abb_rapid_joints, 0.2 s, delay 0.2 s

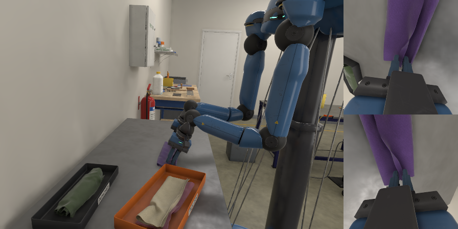R joints -15 -5 106 -6 -80 -75, 477 -131 25, 38 0 -93, 93 0 38, 14. L joints -21 -4 106 -8 -80 -68, 470 95 24, 38 0 -92, -92 0 -38, 14. Torso joints 756. Base. Camera 414 1003 469, 7 -97 -24, -100 -8 5
T_ROB_R: MoveAbsJ [-15.1,-5.0,106.3,-5.7,-79.9,-75.1], vmax, fine, tool0;
T_ROB_R: g_MoveTo 13.6;
T_ROB_L: MoveAbsJ [-21.5,-4.4,105.5,-8.1,-80.3,-68.5], vmax, fine, tool0;
T_ROB_L: g_MoveTo 13.7;
Set_torso [755.9];
Set_base [0.0,0.0,0.0];

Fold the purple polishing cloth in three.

T_ROB_R: MoveAbsJ [-14.5,-2.9,105.3,-4.5,-84.7,-76.0], vmax, fine, tool0;
T_ROB_L: MoveAbsJ [-20.7,-2.3,104.6,-6.2,-85.3,-69.6], vmax, fine, tool0;
Set_base [0.0,0.2,0.0];
